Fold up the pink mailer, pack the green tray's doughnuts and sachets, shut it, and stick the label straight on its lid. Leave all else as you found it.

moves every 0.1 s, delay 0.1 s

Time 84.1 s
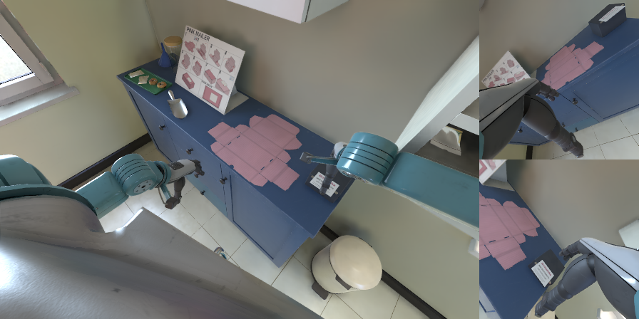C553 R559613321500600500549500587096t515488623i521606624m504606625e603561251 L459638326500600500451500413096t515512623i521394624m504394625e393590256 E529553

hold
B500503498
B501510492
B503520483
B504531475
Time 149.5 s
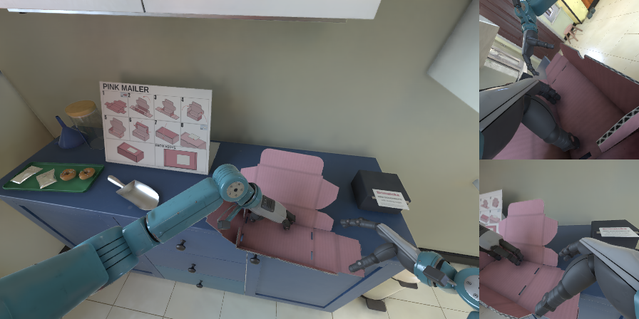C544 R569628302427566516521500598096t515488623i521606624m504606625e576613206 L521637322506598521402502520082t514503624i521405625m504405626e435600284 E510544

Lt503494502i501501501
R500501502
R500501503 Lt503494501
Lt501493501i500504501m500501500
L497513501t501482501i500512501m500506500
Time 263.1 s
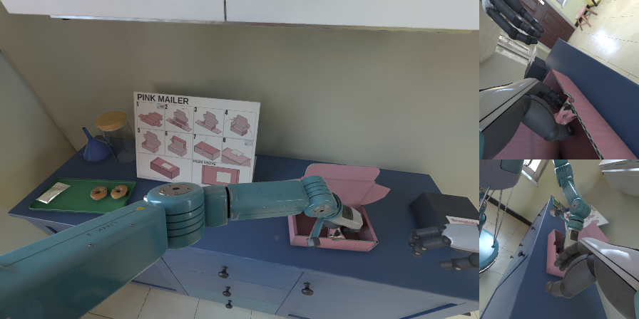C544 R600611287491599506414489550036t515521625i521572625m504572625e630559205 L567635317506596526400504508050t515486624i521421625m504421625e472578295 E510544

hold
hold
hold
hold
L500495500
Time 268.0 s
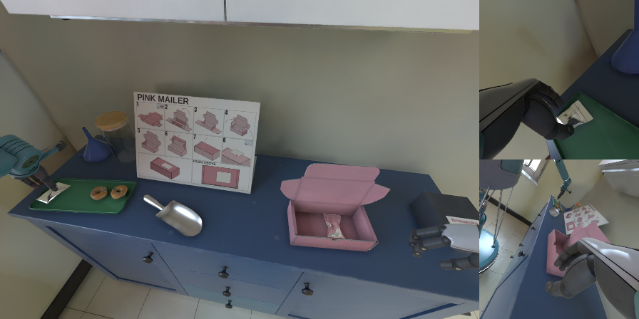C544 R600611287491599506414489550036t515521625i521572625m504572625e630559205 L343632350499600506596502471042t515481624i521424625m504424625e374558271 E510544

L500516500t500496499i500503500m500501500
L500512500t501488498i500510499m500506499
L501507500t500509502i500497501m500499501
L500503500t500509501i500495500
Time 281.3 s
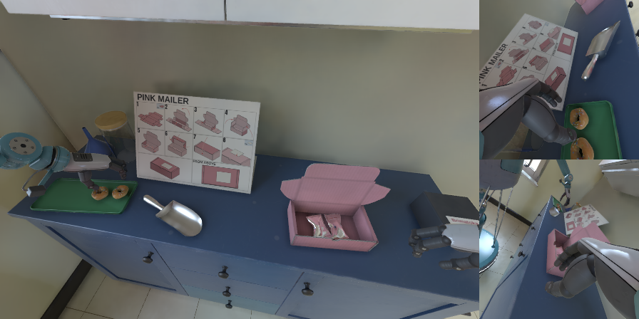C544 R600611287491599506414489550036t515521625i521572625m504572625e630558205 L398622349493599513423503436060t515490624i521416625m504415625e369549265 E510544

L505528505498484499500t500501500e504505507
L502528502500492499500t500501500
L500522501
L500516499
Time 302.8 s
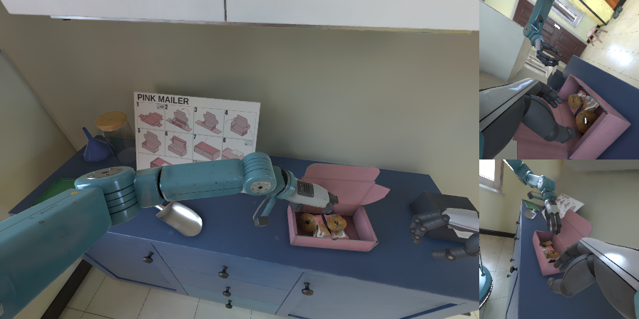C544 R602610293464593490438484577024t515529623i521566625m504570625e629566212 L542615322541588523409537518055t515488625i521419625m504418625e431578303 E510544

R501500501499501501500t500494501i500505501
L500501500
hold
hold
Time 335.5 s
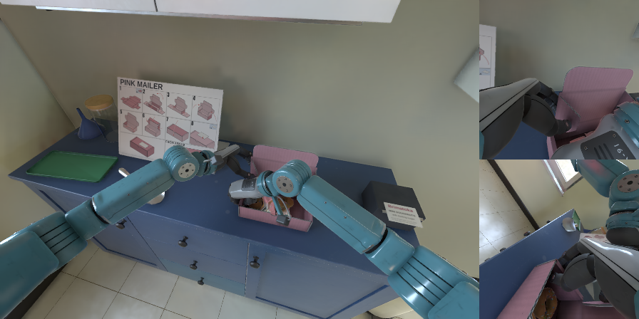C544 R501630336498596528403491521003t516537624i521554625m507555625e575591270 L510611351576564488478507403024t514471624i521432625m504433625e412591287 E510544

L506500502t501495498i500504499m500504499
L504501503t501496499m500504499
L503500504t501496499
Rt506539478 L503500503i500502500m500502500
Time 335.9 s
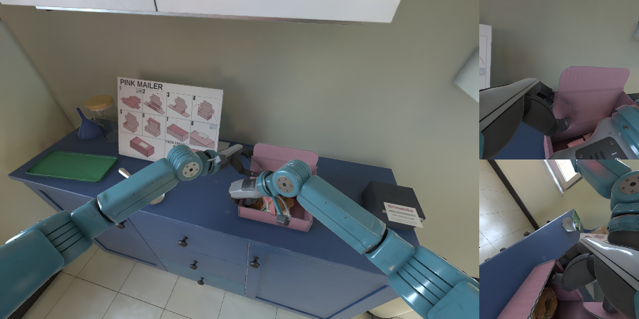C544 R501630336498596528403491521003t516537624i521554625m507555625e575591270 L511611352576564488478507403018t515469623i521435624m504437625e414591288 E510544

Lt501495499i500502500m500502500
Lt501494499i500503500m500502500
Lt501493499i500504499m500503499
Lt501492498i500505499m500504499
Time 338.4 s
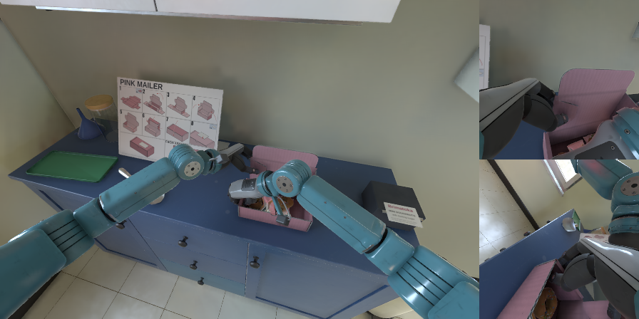C544 R500630336498596528403491521003t516537624i521554625m507555625e575591270 L512611352576564488478507403003t515461623i521444624m504444625e414591288 E510544

L495501498t500502500i500498500m500498500
L494501498t500502500i500498500m500498500
L493501498t500502500i500498500m500498500
L491501499t500509500i500491500m500491499
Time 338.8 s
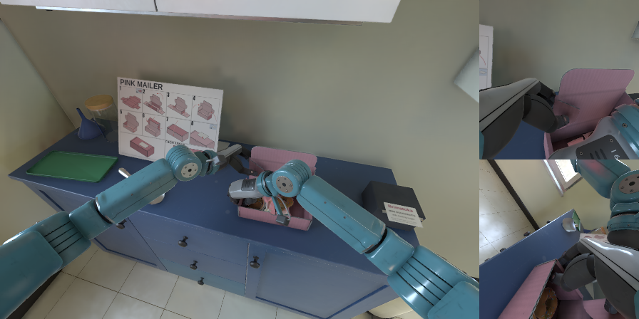C544 R500630336497596528403491521003t516537624i521555625m507555625e575591270 L509611351576564488478507403012t515465624i521439625m504439626e412591287 E510544

L489501500t500514500i500486500m500488499
L488500502t500513500i499485500m500488499
L487500504t500506500i500494500m500495500
L483500505t500501501i500502501m500500501
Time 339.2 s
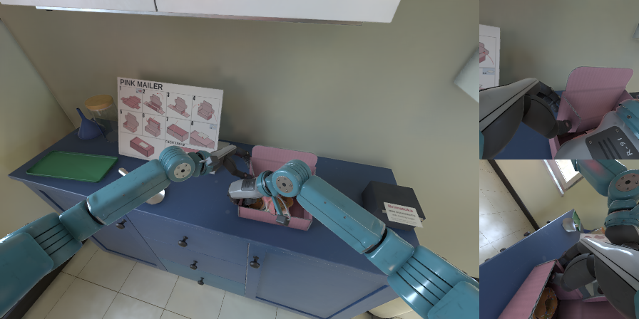C544 R500630336497596528403491521003t516537624i521554625m507555625e575591270 L505611351576564488478507403038t515478624i521424625m504426625e408590286 E510544

L480500507m500503501
L486500505
Lm500501500
hold
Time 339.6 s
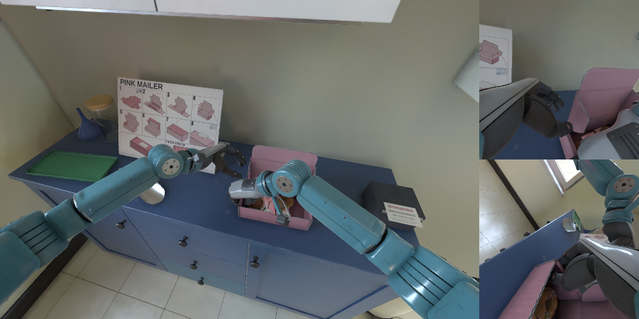C544 R500630336497596528403491521003t516537624i521554625m507555625e575591270 L499611353576564488478507403035t515478625i521428626m504429626e404588285 E510544

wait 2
R501506499t507534483i498477489 Lt500497500i500503500m500502500
R501504499t503515495i499490496m499494498 Lt500495499i500503499
R501502500t500499500i499500500m500501500 Lt501482495i500512497m500506498
R501501500i500501500 Lt500498500i500502500m500501500
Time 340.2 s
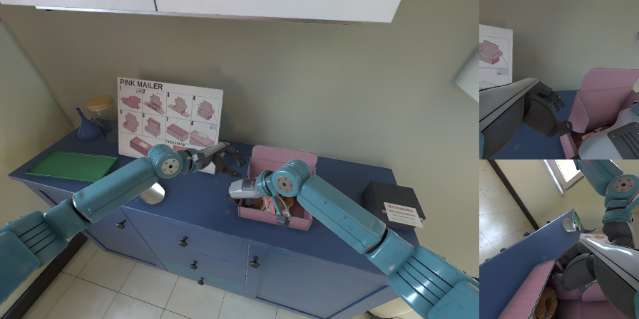C544 R500630336498596527403492521004t516536624i521555626m506556626e575591270 L499611353576564488478507403028t515474624i521431625m504430625e404588285 E510544

R501500500t500499500i500501500m501502500 Lt501487496i499508498m500505498
R502495499t500499500i500502500m501502500 Lt499506502i500497501m500501501
R502480496t500496499i500504499m500504499 Lt501494498i500504499m500503499
R506465492501500502500t500490500i500512499m499509500 Lt499508502i500496501m500499501
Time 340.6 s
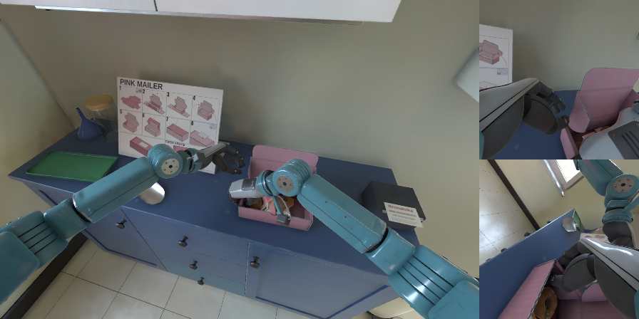C544 R501627335498596527403492521010t516533624i521558626m507559625e576590270 L499611353576564488478507403016t515467623i521436624m504435625e404588285 E510544

R523469490504500511500t500486500i500516499m498514500 Li500497501
R543483489507500520500i500513500m498513500
R555493488507500525500t499493500 Lt500503501
R560496487504500528500m499503500
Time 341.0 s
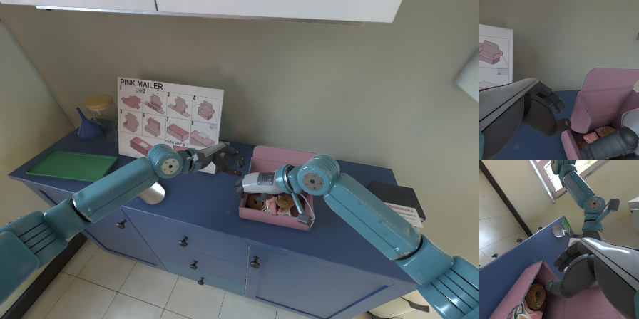C544 R515617331475591534407467519039t516520624i521574625m505574625e593593257 L499611353576564488478507403024t515472624i521434625m504434625e404588285 E510544

R563498485499501529500
R566500483494502528500 L500497501501500501500
R566504483492502526500 L502479503502500505500
R562511485493501522500 L504459505503499510500
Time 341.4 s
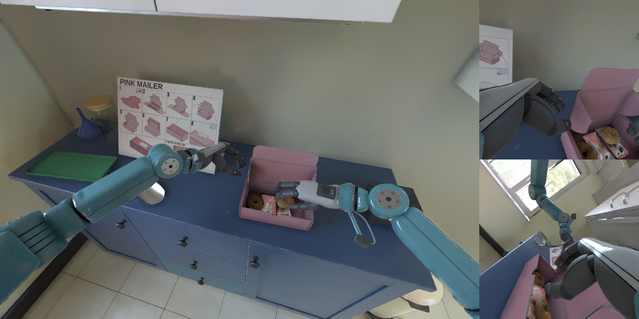C544 R538616324446578531425438523040t515519624i521574625m504574625e604596237 L499610353575565488478507403024t515473624i521434625m504434625e405587286 E510544

R547523490496501513500 L512451501505498514500
R530531496498500505500 L522457494507498517500
R515524499 L536472490507498519500e536483530
L547486489507498520500e550485529
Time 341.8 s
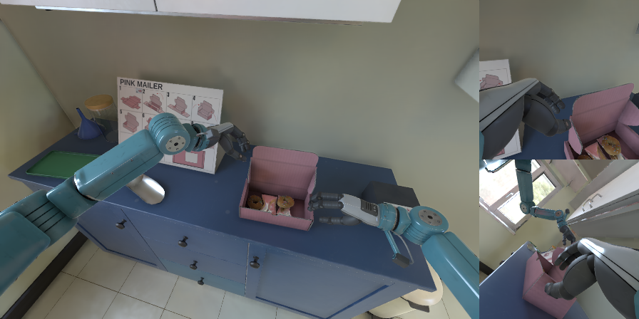C544 R554625320433569528436428527040t515519624i521574625m504574625e603598235 L505592353559580496479511403024t515473624i521434625m504434625e414580297 E510544

L553495488507498518500e558488524
L553499487506498515500e558489517
L548501488503499509500
L541500490501500504500
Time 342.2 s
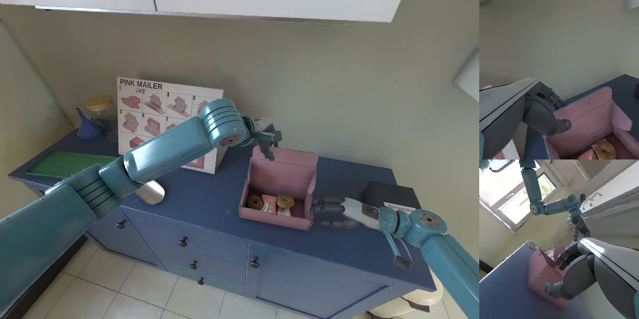C544 R555626320434569528436428527040t515519624i521574625m504574625e603598235 L528590347538593505478514403024t515473624i521434625m504434625e437575305 E510544

L524500494
L508500498
hold
hold
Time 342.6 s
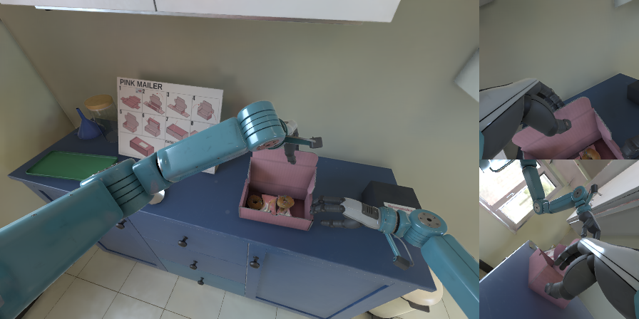C544 R555626320434570528436428527040t515519624i521574625m504574625e603598235 L535590346536593506478514404024t515473624i521434625m504434625e444574305 E510544

hold
hold
R501503500 L501500501t500494500i500504500m500505500
R502506500 L501500501499500501500
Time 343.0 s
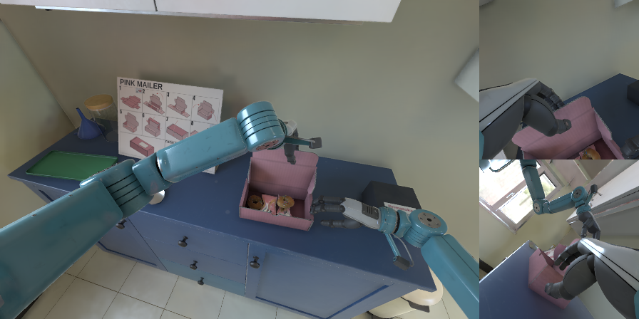C544 R555626320434570528436428527040t515519624i521574625m504574625e603598235 L535590346537593505478514404022t515472624i521434625m504435625e444574305 E510544

R502508500 L502500501498500501500i500505500m500505500
R501508499 L502499501t500495500i500505500m500505500
R500507499 Lt500496500i500505500m500505500
R499509500 Lt500496500i500505500m500505500
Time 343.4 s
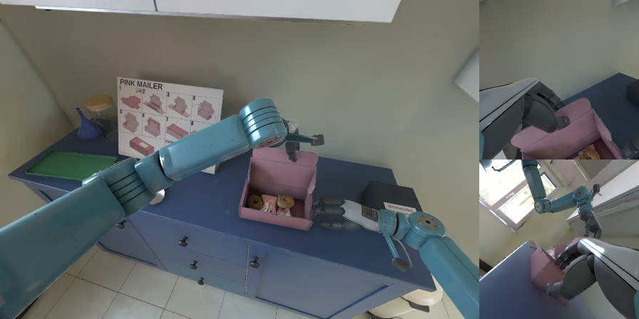C544 R556628320433569528436428526043t515519624i521576625m504577625e602599235 L535590346536593504478513403009t515465625i521441625m504442625e445574305 E510544

Ri500498500 Lt500495500i500505500m500505500
Rm499496500 Lt500495500i500505500m500505500
Ri500496500m499494500 L500501501t500495500i500505500m500505500
Lt501493498i500505499m500502499
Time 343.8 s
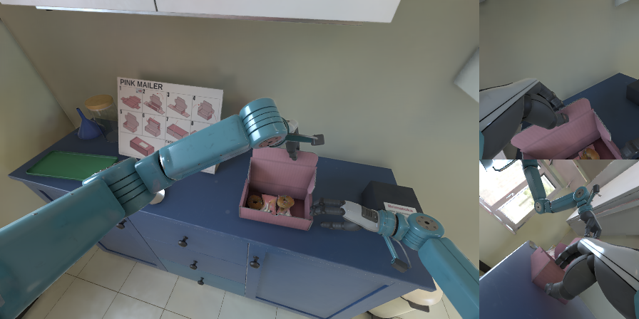C544 R556629321433568529437427526044t515519624i521577625m504578625e601599236 L535590346536593504478513403000t515461625i521446626m504446626e445574305 E510544

Rt500501500i500495500m500493500 Lt502478490i499514493m500507495
Lt505465480i498522487m501512492
Ri500495500m500492499 L500501501t506462476i498525485m501513492
L500501502t505462478m501514493
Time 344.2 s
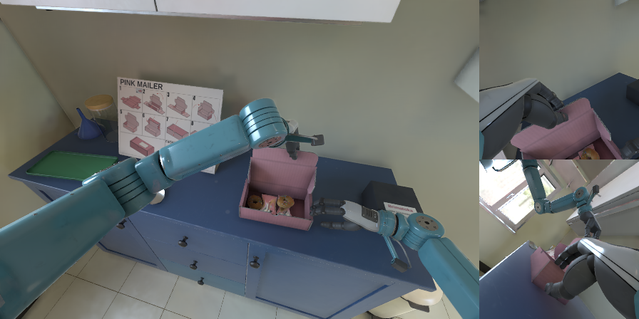C544 R556628321433568529437427526042t515519624i521576626m504577626e601599236 L535590346536593504478512403000t516458624i521447625m505447625e445574305 E510544

Rm500491499 Lt505463478
Ri500495499
L499501501
Ri500495499m499490498
Ri500495499 L499501500503499499500
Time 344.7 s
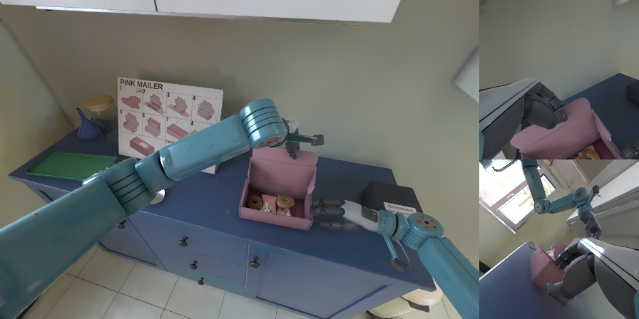C544 R556628321432568529437427526041t515519624i521575625m504577626e601599236 L536590347536593504478513403000t515459624i521447625m501448625e445574305 E510544

L499502500509499498500
Rm500490498 L499502498516500497500
Rm500490498 L498503496522500495500
L498504494525500494500
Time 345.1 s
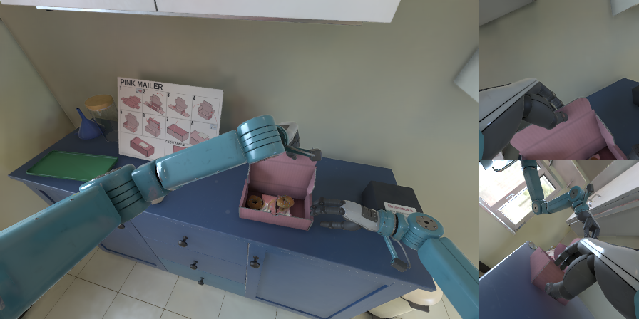C544 R555628321432568529437427525041t515519624i521574625m504576625e601599236 L535590346540588524479534408000t515458623i521447625m501448625e441579303 E510544

Rm500489498 L497505492527500494500e484522486
L497506491528500494500e486522484
Ri500496500 L497508491528500494500t504465479i498528485m504514492e488524481
Rm501489498 L498511492527499494500e491524479
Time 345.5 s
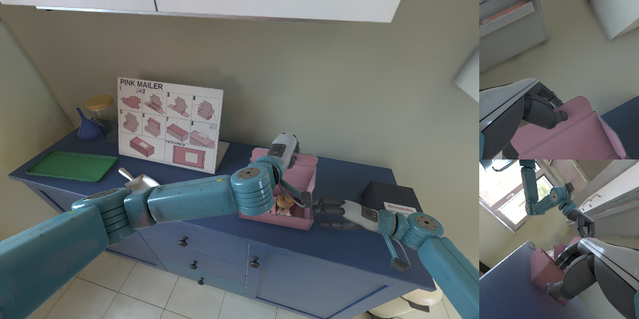C544 R555628321432568529437427525040t515519624i521574625m504576625e601599236 L534591343548565558485572432000t516457623i521445626m502448625e435588296 E510544

L498514494527499494500e494522479
Rm501488498 L499517496526500494500e497519482
L499521499524500495500t503466480i498530483m503515491e501515485
Rm500488497 L500523501521500496500e506511489
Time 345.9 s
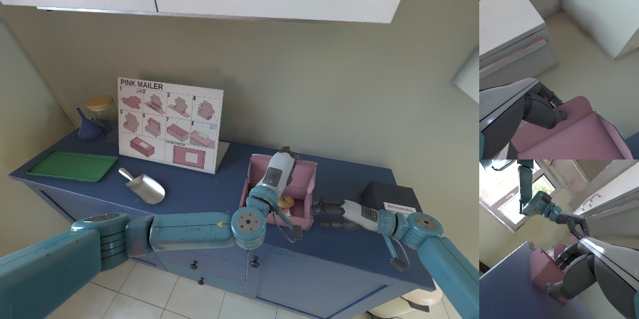C544 R556628321433568529437427526040t515519624i521573625m504575626e601599236 L534594342552539576492591460000t516456622i521444626m503446625e434596289 E510544

L500525503517500497500t502468481
Ri500497500 L501521503511500498500
L501514503
Ri500498500 L501508502500501501500i498528485
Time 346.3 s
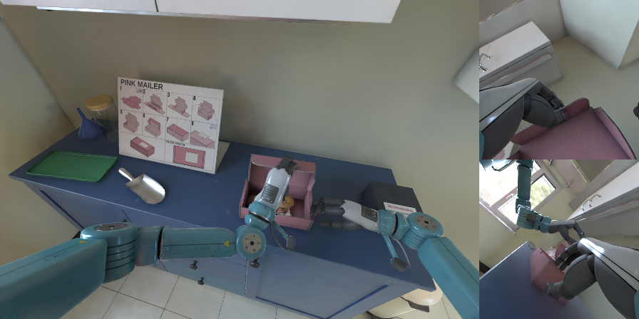C544 R556628321432568529437427525040t515519624i521573626m504575626e601599236 L534599342553521582496597477000t515458623i521447625m506446625e437598287 E510544

hold
Lt503465480i498526485m499516491
L500508501t501481492i499514494m499508496
Ri499498499 L499511500499499501500t501500500i500500499m501500500
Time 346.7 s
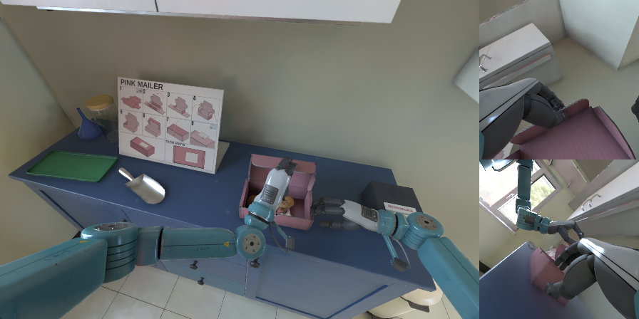C544 R556628321432568529437427525040t515519624i521573626m504575626e601599236 L534599342554521581495597478000t515458624i521447625m504445625e437598287 E510544

Ri499499499m501488496 L498515500498498501500t501500500i500499500m502499500
L499516501497499501500t500501500i500498500m501499500
L500516502497500501500t500501499m501501499
L500515502496500501500t500502499i499500499m501502498
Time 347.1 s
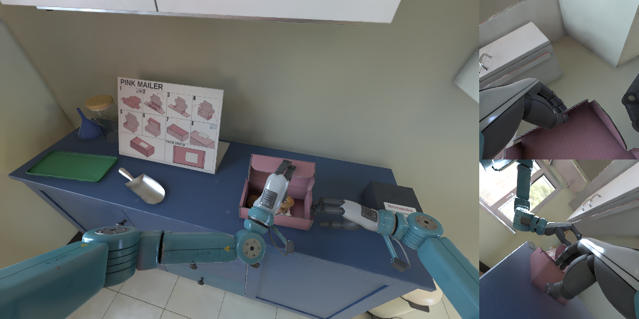C544 R556628321433568529437427526040t515519624i520574625m504575625e601599236 L534603341553523582495597476007t515461624i522441626m507437627e437599286 E510544

Ri501499500 L501513501t500509500i499494499m500499498
Lt500517500i499488498m498494497
L501506501497500501500t500517500i500486498m497494496
Rm500487497 L501503499496500501500t500509500i500488498
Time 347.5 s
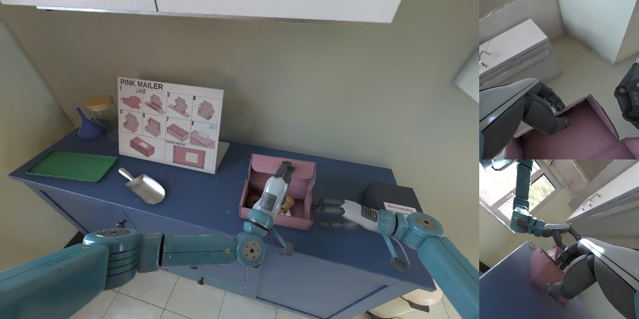C544 R555628321433568529437427526040t515519624i521574625m505575625e601599236 L534606341552525581495596473033t515475624i521430624m506425626e437600285 E510544

L499499496494500501500i500493500m497501498
L498493492493500502500t500500501m497504499
L497487490491500502500i500503502m498506499
L497483490489500502500i500505501m499506499
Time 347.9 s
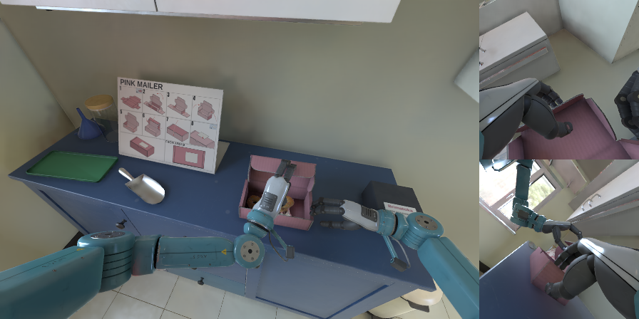C544 R555628321432568529437427525040t515519624i521574625m504575625e601599236 L533602337552536578492592462038t515478625i521425625m503426624e434600284 E510544

Ri499499501m500486497 L494478491490493505500i500505501m500506499e499499500
L489471492492480512500e516502499
L489468498488476517500m501501501e530501501
Ri500499500 L493472507480482516500m501499502e535495507
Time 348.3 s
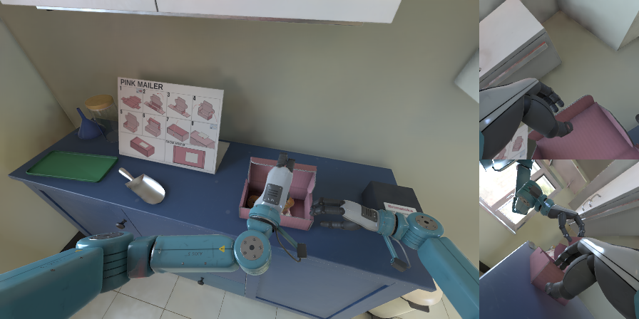C544 R555628321432568529437427525040t515519624i521574626m504575625e601599236 L527591335524556579488583445034t515478625i521428626m503430624e439601284 E510544

L498475517473491513500e536485515
L503479526467497511500e537476521
L507488531464500509500e536469523
Rm500486496 L509502533463501508500e529460528
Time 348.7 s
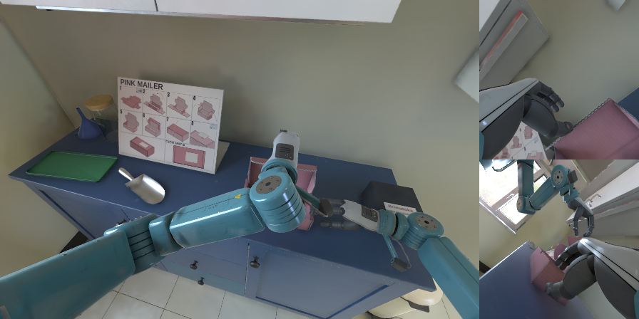C544 R555628321432568529437427525040t515519624i521574626m504575625e601599236 L528586345509589544481545413034t515478625i521428626m504429625e454592292 E510544

L507508525471501506500e517464524
Ri501499499 L503505512485500502500e507480513
L501502503
L500501501500500500500
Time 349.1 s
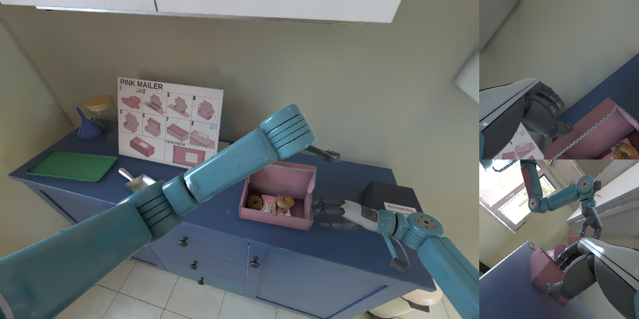C544 R555628321432568529437427525040t515519624i521574625m504575625e601599236 L529588348506597525480526405034t515478625i521428626m504429625e459582298 E510544

Rm501485496
L500504500
L500510496
L499514492
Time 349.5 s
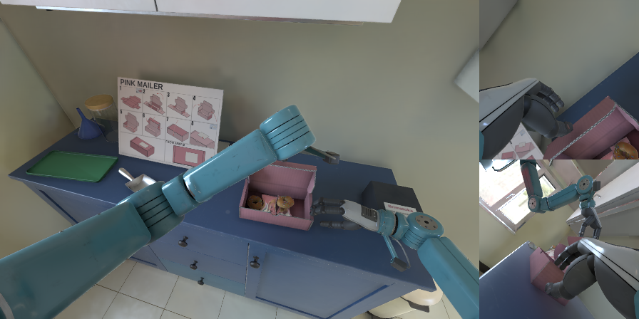C544 R555628321432568529437427525040t515519624i522574625m504575625e601599236 L529590347505597525480526406034t515478625i521428626m504429625e458583297 E510544

L498514489498500500500
L498515489497500501500
Ri499500500 L498517489496500501500
Ri499500501 L498518490496500501500
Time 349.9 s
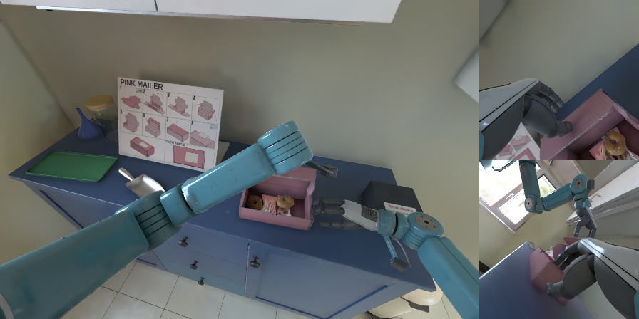C544 R555628321432568529437427525040t515519624i521574625m504575625e601599236 L528595343505597522480523405033t515477624i521428626m504429625e457587295 E510544

L498518491497500501500t500501500
L499519491498500501500
L499520491t500502500
L498520490
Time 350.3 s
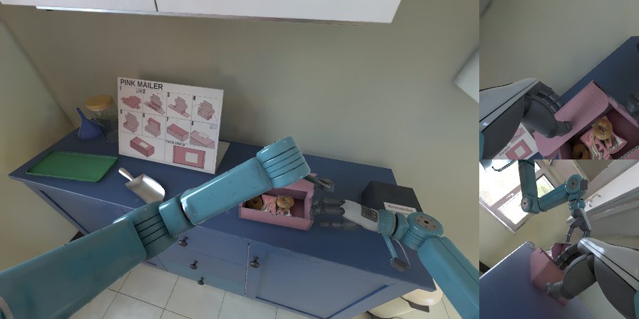C544 R555628321432568529437427525040t515519624i521574626m504575625e601599236 L527602338504598519479519404033t515477624i521428626m504429625e455591292 E510544

L498521489502500499500t500502500
L498521489507500498500
L497521488512500498500
L497520489516499497500m501499500e481515487
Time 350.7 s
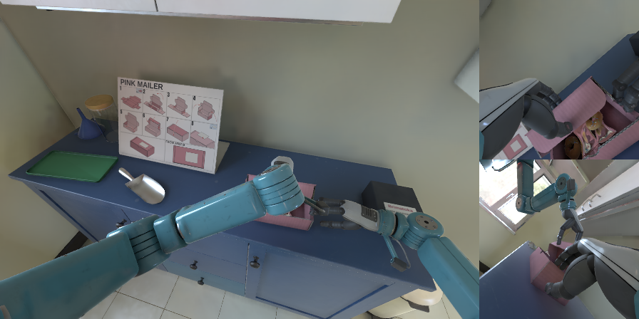C544 R555628321432568529437427525040t515519624i521574626m504575625e601599236 L526611333507595531480532407035t515479624i521428626m504429625e450597287 E510544

L498518491518499496500
Ri501499499 L498515492518500497500
L499514493516500497500
L499514494515500497500m499501500
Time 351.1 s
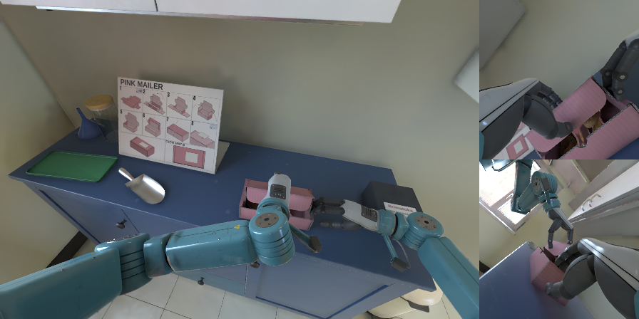C544 R555628321432568529437427525040t515519624i522574625m504575625e601599236 L525616330511584553483554417036t515479624i521428626m505428625e444602281 E510544

L499514494514500497500t500500501
L499511495511501498500
Rm500484496 L500507498506501499500t500499501
hold
